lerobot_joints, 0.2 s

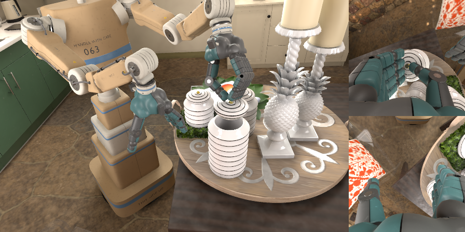R joints 69 2 53 12 -117 -70, 672 -80 238, 0 0 -100, 0 100 0, 156, tips 0 -96 181, 43 93 184, 14 93 184, -14 93 184, -43 93 184. L joints 78 17 47 29 -91 41, 818 131 373, 45 -26 -86, -82 -49 -28, 10, tips 0 19 179, 43 -17 183, 14 -17 183, -14 -17 183, -43 -17 183. Torso joints 499. Camera 1268 -374 802, -67 43 -60, 60 79 -10
{"right_j1.pos": 69.2, "right_j2.pos": 2.3, "right_j3.pos": 53.5, "right_j4.pos": 12.3, "right_j5.pos": -117.0, "right_j6.pos": -69.8, "right_grip.pos": 100, "right_thumb_x.pos": 0.0, "right_thumb_y.pos": -95.8, "right_thumb_z.pos": 180.6, "right_index_x.pos": 42.7, "right_index_y.pos": 92.9, "right_index_z.pos": 183.7, "right_middle_x.pos": 14.2, "right_middle_y.pos": 92.9, "right_middle_z.pos": 183.7, "right_ring_x.pos": -14.2, "right_ring_y.pos": 92.9, "right_ring_z.pos": 183.7, "right_little_x.pos": -42.7, "right_little_y.pos": 92.9, "right_little_z.pos": 183.7, "left_j1.pos": 77.8, "left_j2.pos": 16.7, "left_j3.pos": 46.8, "left_j4.pos": 29.4, "left_j5.pos": -91.2, "left_j6.pos": 41.5, "left_grip.pos": 6, "left_thumb_x.pos": 0.0, "left_thumb_y.pos": 18.9, "left_thumb_z.pos": 178.5, "left_index_x.pos": 42.7, "left_index_y.pos": -16.8, "left_index_z.pos": 182.5, "left_middle_x.pos": 14.2, "left_middle_y.pos": -16.9, "left_middle_z.pos": 182.6, "left_ring_x.pos": -14.2, "left_ring_y.pos": -16.9, "left_ring_z.pos": 182.6, "left_little_x.pos": -42.7, "left_little_y.pos": -16.7, "left_little_z.pos": 182.5, "t1.pos": 499.3}

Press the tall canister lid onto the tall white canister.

{"right_j1.pos": 69.2, "right_j2.pos": 2.3, "right_j3.pos": 53.5, "right_j4.pos": 12.3, "right_j5.pos": -117.0, "right_j6.pos": -69.7, "right_grip.pos": 100, "right_thumb_x.pos": 0.0, "right_thumb_y.pos": -95.8, "right_thumb_z.pos": 180.6, "right_index_x.pos": 42.7, "right_index_y.pos": 92.8, "right_index_z.pos": 183.7, "right_middle_x.pos": 14.2, "right_middle_y.pos": 92.8, "right_middle_z.pos": 183.7, "right_ring_x.pos": -14.2, "right_ring_y.pos": 92.8, "right_ring_z.pos": 183.7, "right_little_x.pos": -42.7, "right_little_y.pos": 92.8, "right_little_z.pos": 183.7, "left_j1.pos": 76.0, "left_j2.pos": 15.9, "left_j3.pos": 47.9, "left_j4.pos": 28.9, "left_j5.pos": -90.3, "left_j6.pos": 41.6, "left_grip.pos": 0, "left_thumb_x.pos": 0.0, "left_thumb_y.pos": -5.2, "left_thumb_z.pos": 166.8, "left_index_x.pos": 42.7, "left_index_y.pos": -6.3, "left_index_z.pos": 178.5, "left_middle_x.pos": 14.2, "left_middle_y.pos": -5.3, "left_middle_z.pos": 178.2, "left_ring_x.pos": -14.2, "left_ring_y.pos": -5.3, "left_ring_z.pos": 178.2, "left_little_x.pos": -42.7, "left_little_y.pos": -6.3, "left_little_z.pos": 178.5, "t1.pos": 499.4}
